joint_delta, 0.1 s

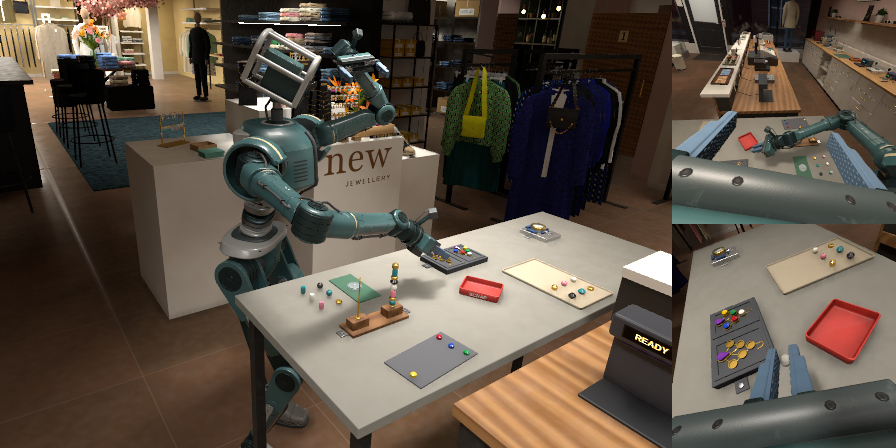R joints 79 42 -98 102 -143 31 53, 583 -71 86, 66 49 -56, 59 -80 -1, 13. L joints 107 40 -24 123 -84 90 38, 292 91 565, 61 -74 -29, -79 -60 -13, 110. Torso joints 426. Base. Camera 628 -1444 697, -25 90 -37, 96 28 3

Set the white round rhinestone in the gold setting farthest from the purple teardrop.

R458429516464439519533497 L499501501501500500500500 B500500500
